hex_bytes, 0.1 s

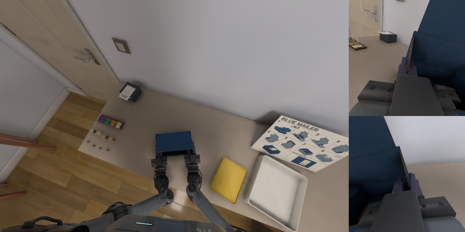R 106 858 136, -5 6 100, 100 5 5, 22. L -106 856 116, -15 6 99, 99 -4 15, 6. Base. Head 5 69. Camera 1840, 0 93 36, 100 0 0

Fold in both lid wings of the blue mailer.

800800800800800800B84800800800800800800FFF800800800800800
